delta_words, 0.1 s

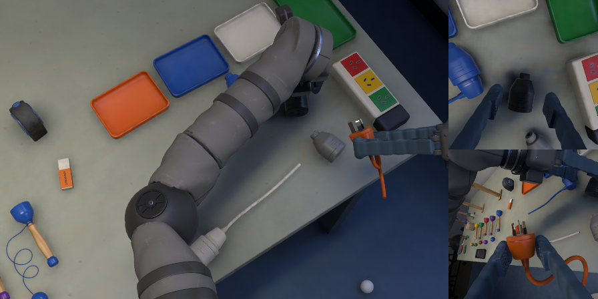R 242 892 376, -87 48 12, 46 70 55, 34. L 154 1034 556, 10 96 26, 99 -12 7, 58. Camera 1118, 1 93 38, 100 -2 0

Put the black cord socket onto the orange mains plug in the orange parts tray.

R right 0 close 34 L left 4 down 18 away 3 tipaway 1 tipright 7
